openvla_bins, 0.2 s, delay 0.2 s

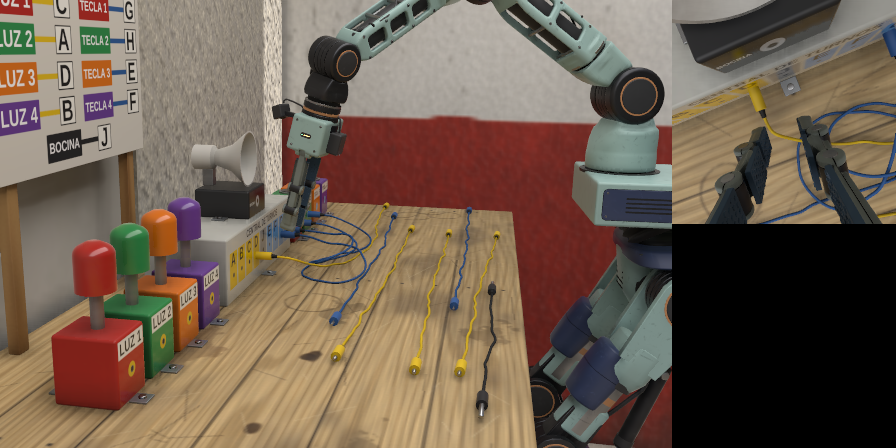R -73 -14 1382, -25 93 28, 31 -20 93, 30. Base. Camera 1205, 1 -98 -22

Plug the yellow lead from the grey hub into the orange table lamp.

139 121 162 129 149 134 55 128 128 128
